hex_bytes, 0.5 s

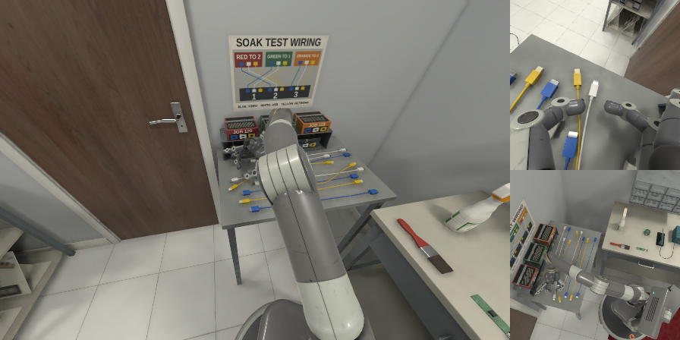R -55 516 555, -59 76 -29, -54 -11 83, 29, tips 0 -27 158, 30 125 157, 0 25 160, -30 123 159. Base. Head 17 41. Camera 558, 1 67 74, 100 -1 0

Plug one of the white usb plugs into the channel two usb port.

7D77D19106357A8A34D448008148078007F280A8007EF7FF8007F280C800800800800800
